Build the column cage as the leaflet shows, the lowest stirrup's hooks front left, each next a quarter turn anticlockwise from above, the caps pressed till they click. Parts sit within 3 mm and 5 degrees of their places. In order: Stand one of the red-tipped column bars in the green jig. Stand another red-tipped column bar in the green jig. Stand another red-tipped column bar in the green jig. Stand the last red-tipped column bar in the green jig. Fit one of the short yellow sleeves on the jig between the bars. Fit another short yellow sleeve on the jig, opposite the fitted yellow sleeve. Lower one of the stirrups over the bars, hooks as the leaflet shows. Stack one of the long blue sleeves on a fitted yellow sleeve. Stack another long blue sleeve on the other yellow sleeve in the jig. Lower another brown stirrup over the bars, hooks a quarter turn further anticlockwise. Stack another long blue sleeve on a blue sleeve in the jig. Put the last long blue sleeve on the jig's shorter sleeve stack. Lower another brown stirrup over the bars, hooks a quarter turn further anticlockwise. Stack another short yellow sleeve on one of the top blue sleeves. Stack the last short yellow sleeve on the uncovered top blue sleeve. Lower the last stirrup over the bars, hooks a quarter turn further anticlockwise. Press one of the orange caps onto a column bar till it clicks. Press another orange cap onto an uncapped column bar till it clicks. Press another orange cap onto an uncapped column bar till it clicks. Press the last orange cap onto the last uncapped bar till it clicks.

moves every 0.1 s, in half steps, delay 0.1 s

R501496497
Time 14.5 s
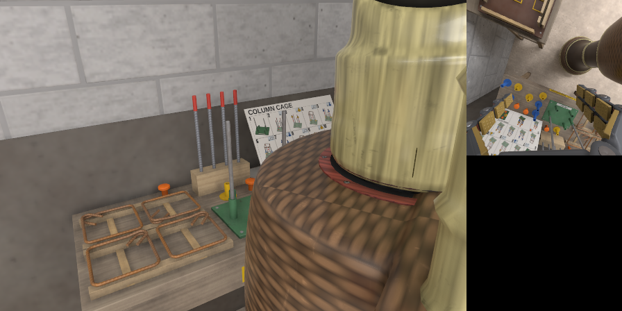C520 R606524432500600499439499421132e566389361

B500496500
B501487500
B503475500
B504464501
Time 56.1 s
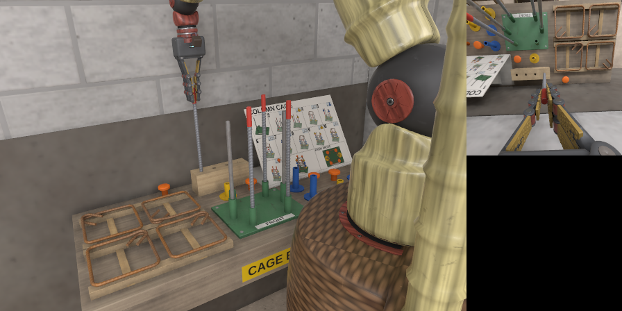C520 R468540508500600500411500454010e521446420

R525370465
R549392438
R572434410
R583466395
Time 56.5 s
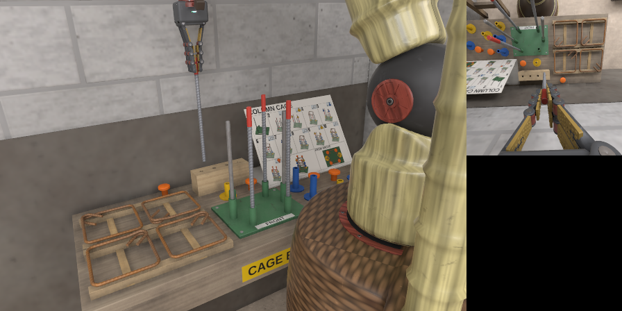C520 R474518500500600500411500454010e526435411

R585504388
R578524397
R562548418
R545562444
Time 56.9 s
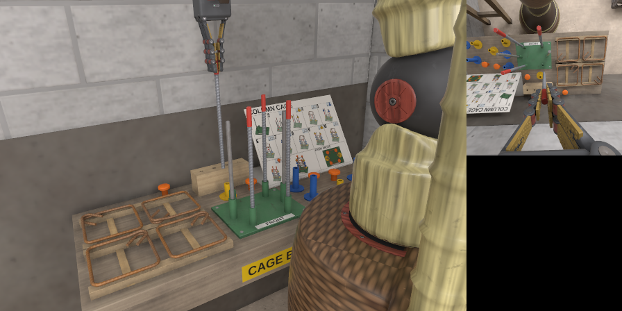C520 R491519479500600501411500454010e539422392

R524560469
R509546486
R502522495
hold
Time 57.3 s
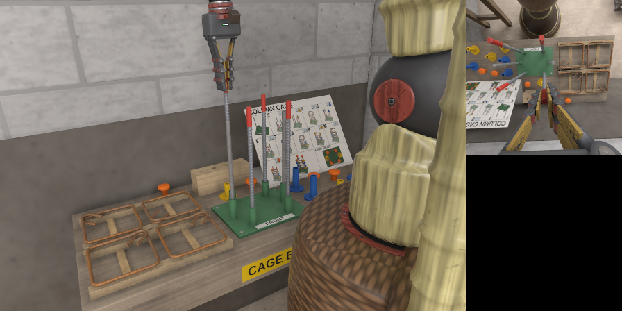C520 R495531473500600499411500454010e542422388

hold
hold
hold
R498500501
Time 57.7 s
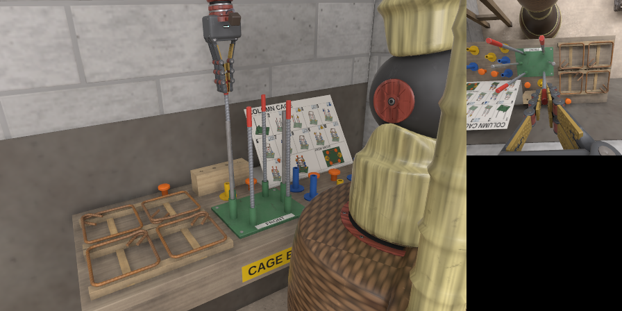C520 R495531473500600500411500454010e542422388

R494504502
R496508501
R499508498
R503510497
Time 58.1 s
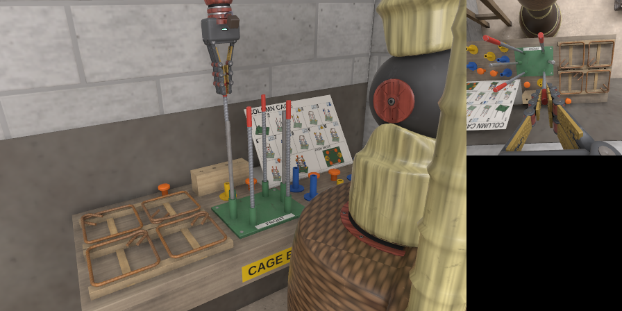C520 R494533474500600500411500454010e541422389

R502508495
hold
R499498498
hold
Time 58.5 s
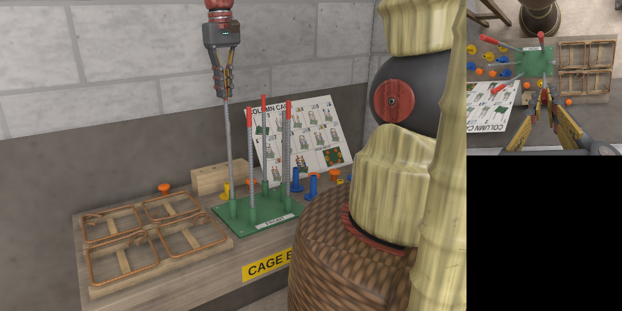C520 R494535474500600500411500454010e541423390

hold
hold
R505510496
R507526495501500502500
R506542493
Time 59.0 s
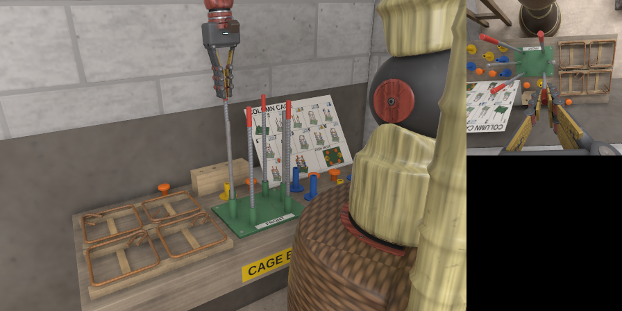C520 R494536474500600500411500454010e540423390

R504546494501500502500
R503542497
R503530497
hold
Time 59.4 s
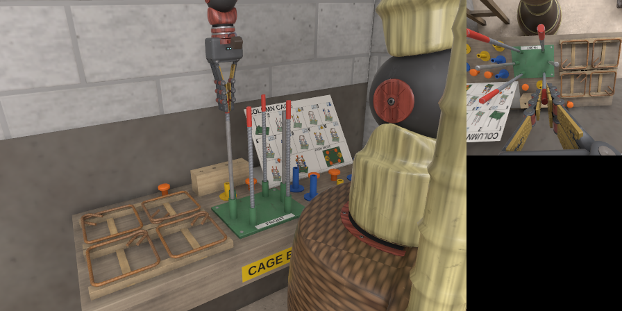C520 R495546473499600500411499454010e540425393

R501498497
R501494497
hold
hold
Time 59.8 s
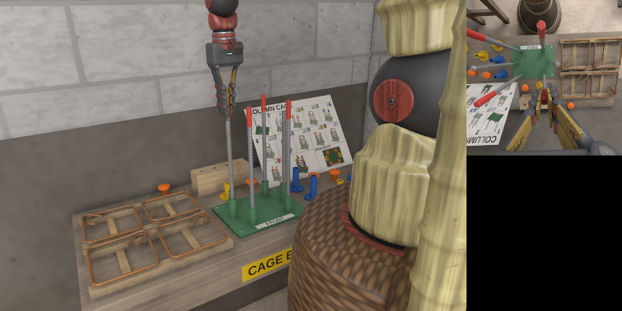C520 R495548473499600500411499454010e539426393

R501496497500500500517
hold
hold
hold
hold
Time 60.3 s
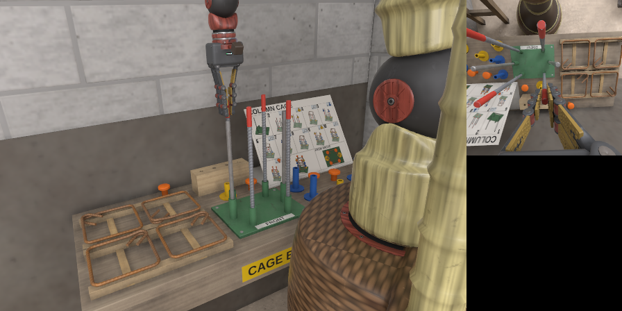C520 R495548473499600500411499454013e539426393

hold
hold
hold
hold
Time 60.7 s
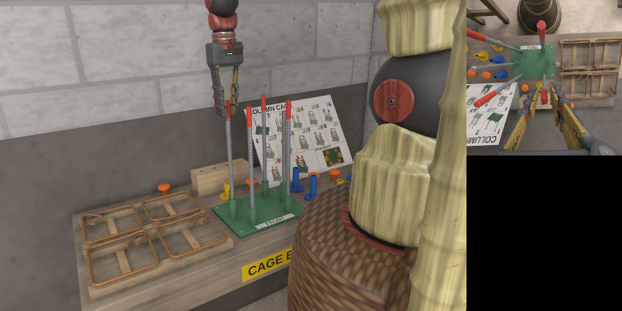C520 R495548473499600500411499454027e539426393

hold
hold
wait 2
R499458498
R502418495500500500511
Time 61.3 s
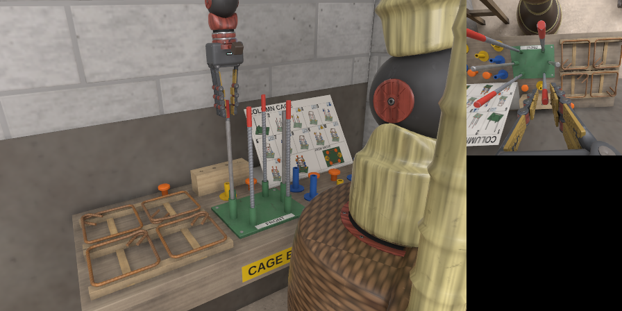C520 R496548473499600500411499454027e539426393

R513382484501494504500
R534386461500484506500
R562418433499472515500
R587468408499462520500
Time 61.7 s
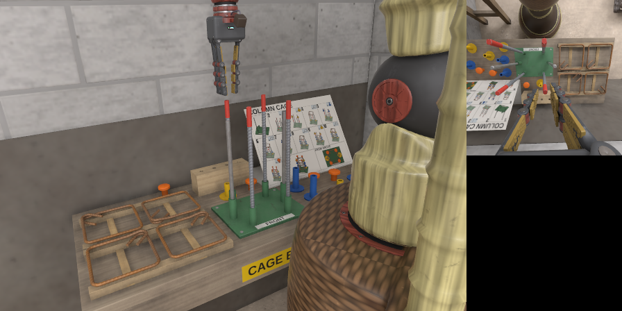C520 R498529471497600500413498450027e545420384

R599510397500454522500
R600530399502452523500
R602550415504452522500
R606568435507452523500
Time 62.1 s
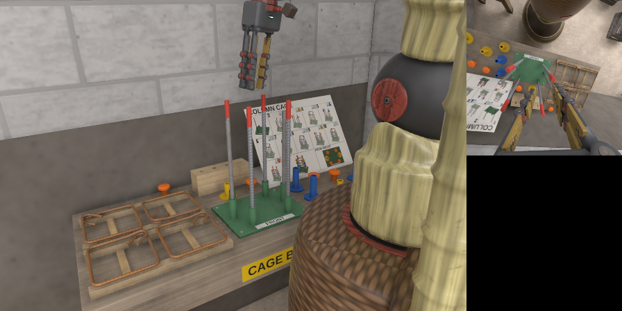C520 R514527454484599499430488430038e558415363

R606584463509452522500
R605596489509454522500
R598604514510458520500
R592610533512462519500
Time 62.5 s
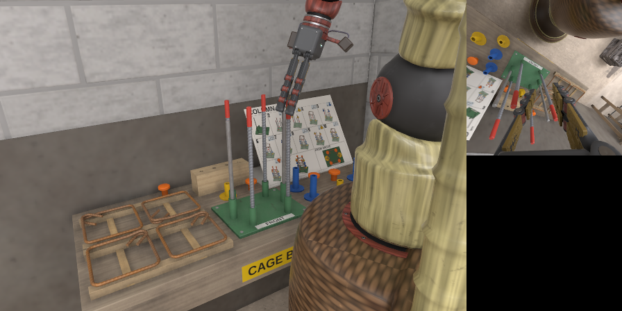C520 R534541443468595496459483411038e562417362

R585610547513466516500
R581610554515470516500
R576610556515472516500
R573612555515472516500
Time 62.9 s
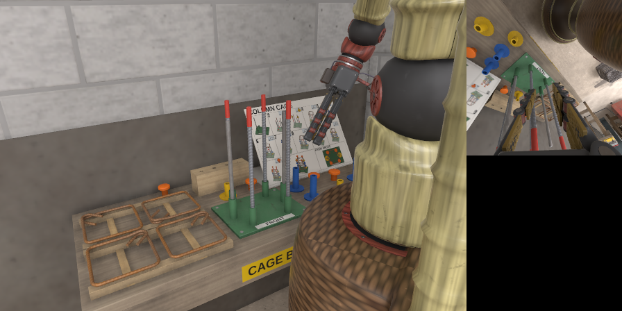C520 R553566451454588493488486402038e570427387

R568616553516476513500
R559620548515478511500
R543614535512484508500
R530602523508490505500
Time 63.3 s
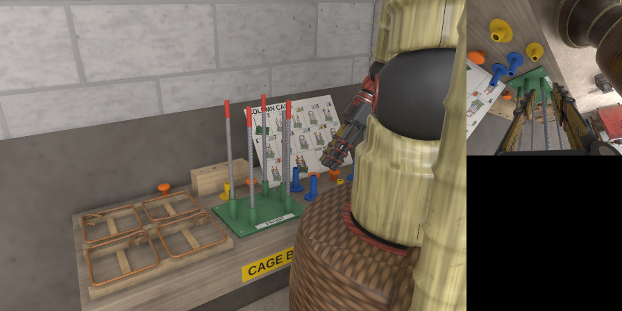C520 R567589462445583492507495400038e584446411

R517580511507496502500
R507556502
R502530499
R500510500501500497500
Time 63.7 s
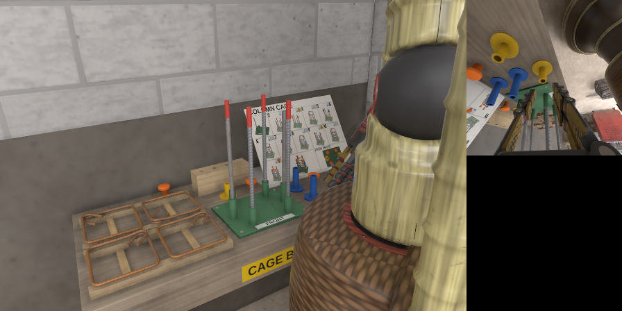C520 R571606466443581492513499401038e590460421

hold
hold
hold
R495514498
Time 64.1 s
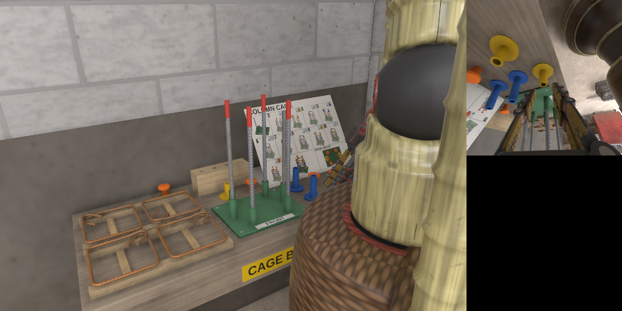C520 R571608466443582492513499401038e590461421

R491534499
R491548499
R497546499500500500462
R501536497
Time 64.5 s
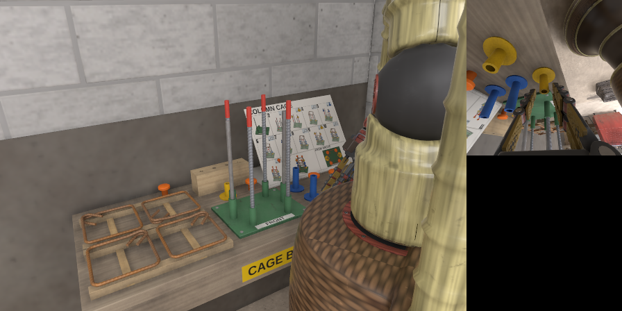C520 R570614466443582492513499401038e590465424

R501524497
R501512497
R499502498
hold
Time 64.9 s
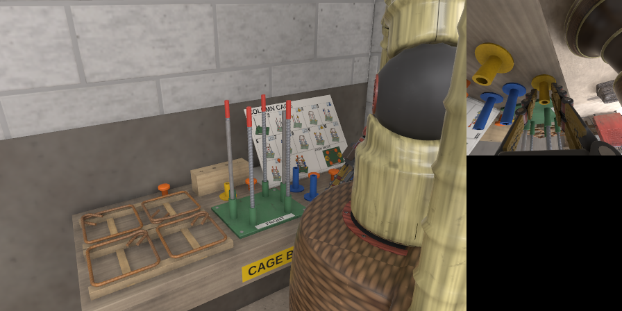C520 R570620466443582492513499401029e591470427

hold
hold
R501462497
R499424498
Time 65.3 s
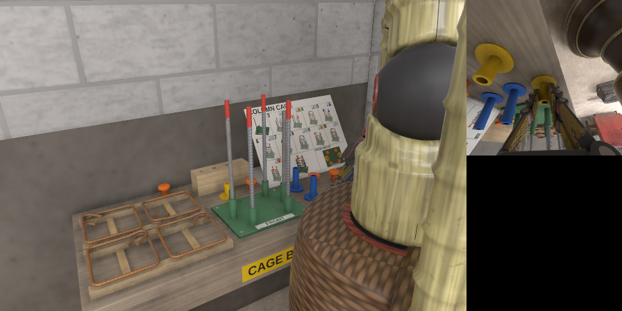C520 R570620466444582492513499401020e591470427

R498384501
R495368498500502500500
R492356501498504501500
R484358504498506501500
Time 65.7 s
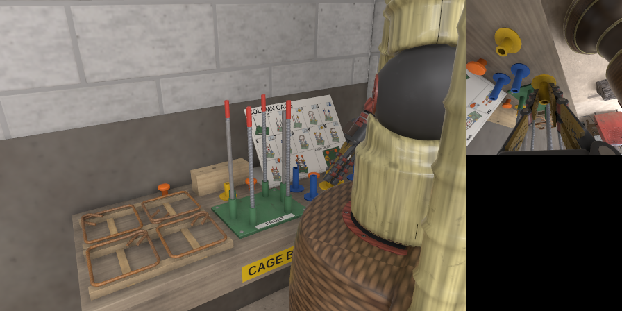C520 R569598466444583494511500401020e587456418

R477360507498508501500
R469362510500512500500
R458364512500518500500
R447368514500522500500
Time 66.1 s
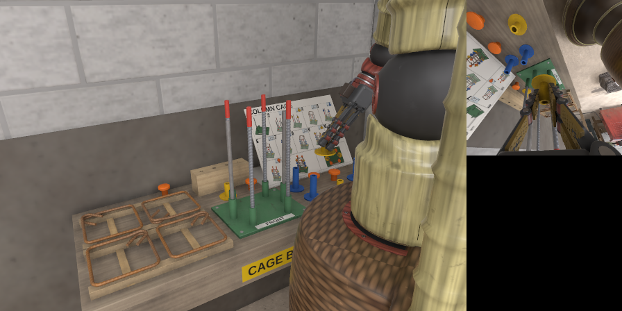C520 R564571468445583498504500400020e580439404

R436374516500528500500
R429380521501530502500
R425384523501532504500
R423394523501534504500
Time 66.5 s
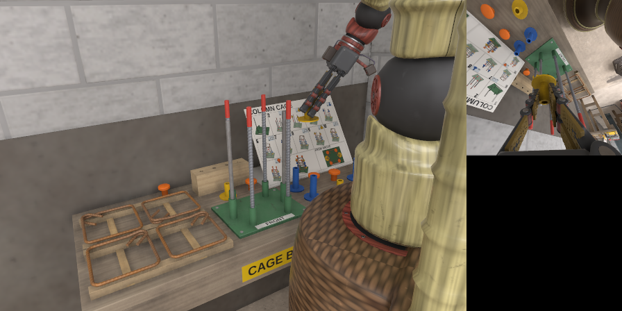C520 R551547472446584509484500401020e571427387

R426424520500534504500
R434460517502530506500
R459500510502518506500
R483522507501508504500
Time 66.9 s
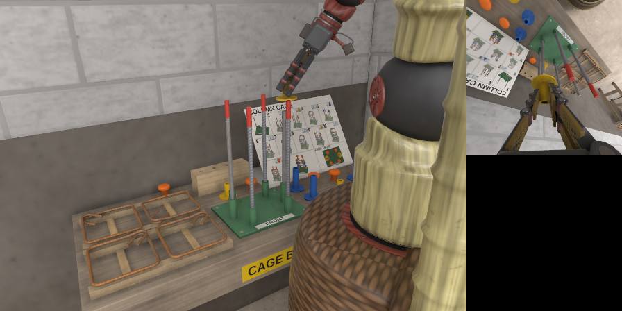C520 R537535477448583521463500407020e565421375

R500522500
hold
hold
hold
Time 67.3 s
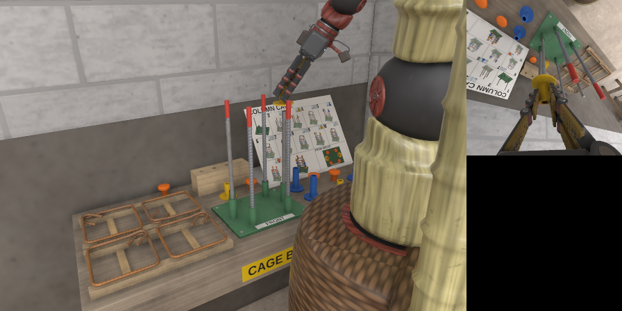C520 R536538477447582522462500408020e565422376

R499496496
hold
hold
R499498498
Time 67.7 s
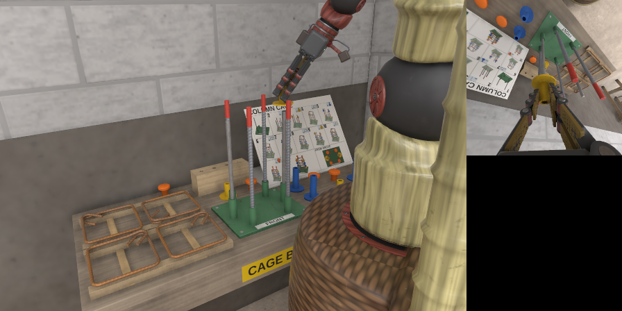C520 R536538477447582522462500408020e564422376

hold
hold
hold
R503508497
R505522496498500501500
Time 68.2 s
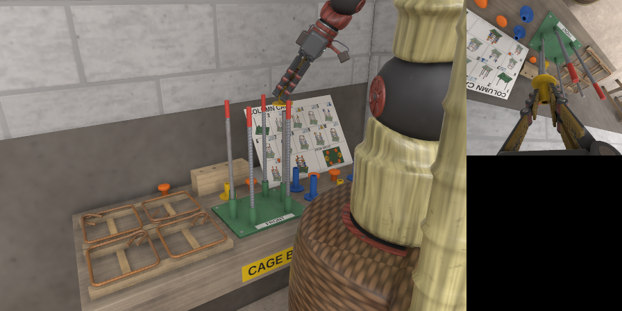C520 R536539477447582522462500408020e564422376

R505528496
R503524497
R501528497
R500540496
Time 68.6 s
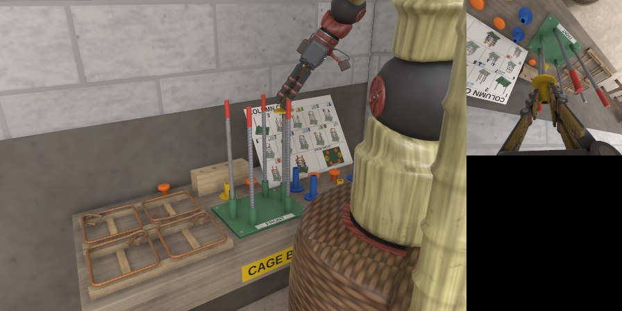C520 R537545477447582521462499408020e565424380

R501562497
R501580497
R499594498
R499600496
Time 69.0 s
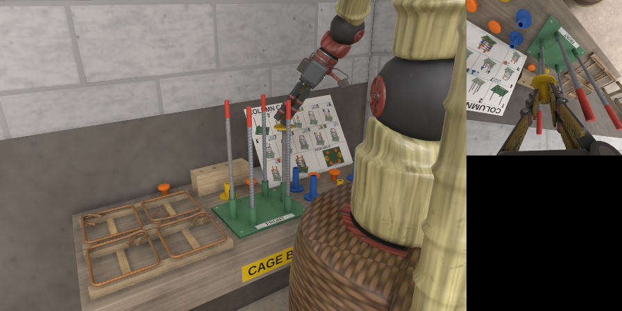C520 R537558477447582521462498408020e566428387

R500602496
R501602497
R501604497
R501600497
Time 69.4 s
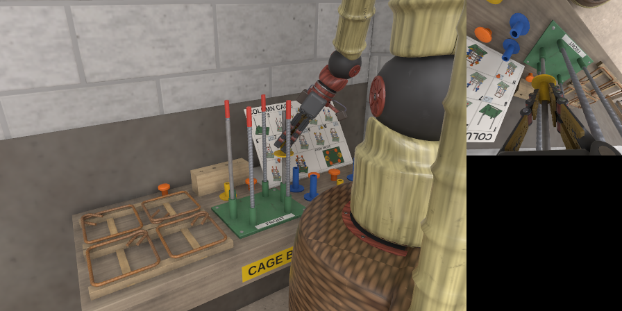C520 R537580477447582520462498408020e567438398

R500592496e504558554
R500576496
R500556496
R501534497
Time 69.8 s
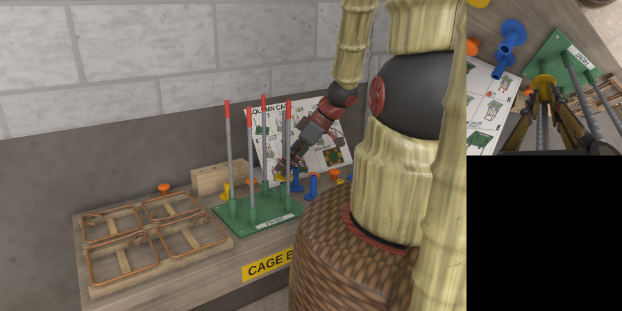C520 R537598477447582521462498408020e568450409

R501514497
hold
hold
hold
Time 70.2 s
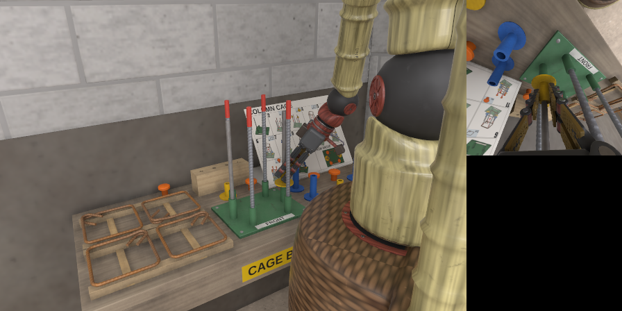C520 R537602477447582521462499408019e568454411

R499498498500500500518
hold
hold
hold
hold
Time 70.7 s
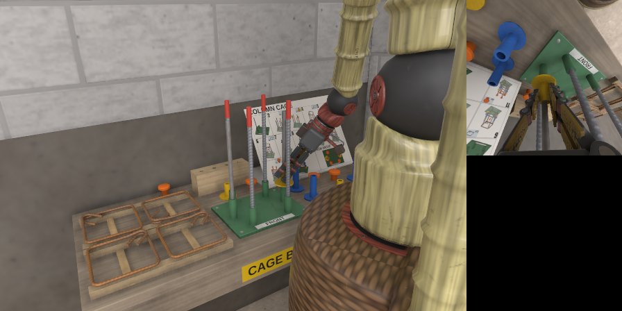C520 R537602477447582521462499408024e568454411

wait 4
R501496497
hold
hold
R519466488
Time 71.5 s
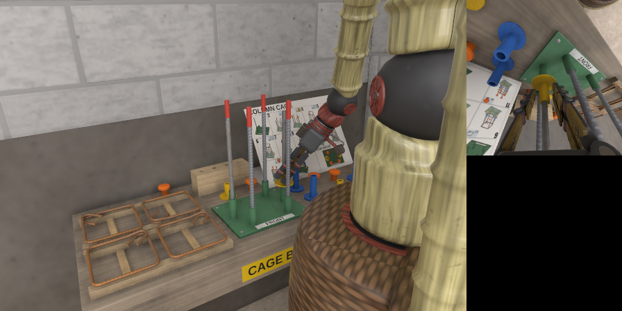C520 R537602477447582521462499408038e568454411

R538434481
R557398476
R564386471
R559372475
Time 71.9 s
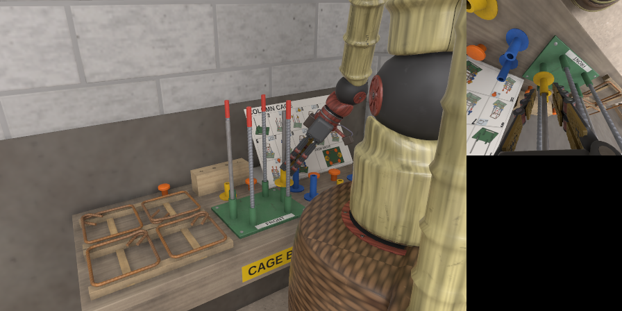C520 R543591474447582522461499408038e571446404

R548368479
R530360488
R512360493497502499500
R486364503490516495500
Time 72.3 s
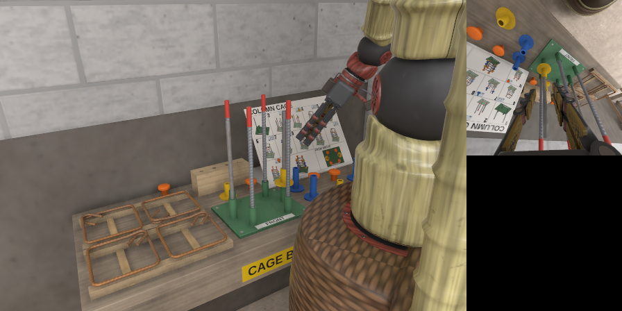C520 R553566470447582522461500408038e571431387

R461376511483532489500
R443402520480546486500
R435432521480554486500
R437458520480556488500
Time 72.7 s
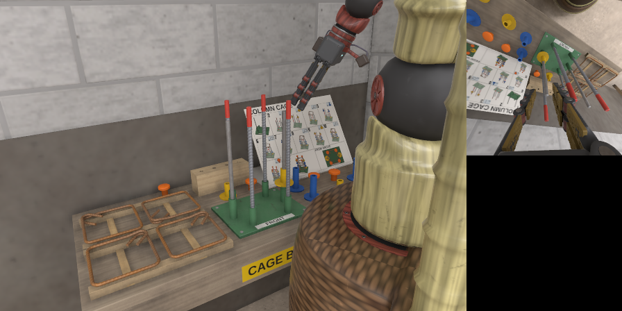C520 R547542473457587524444495418038e565421372

R441470521485556489500
R443476520487556490500
R443480518490556491500
R441482519494556490500
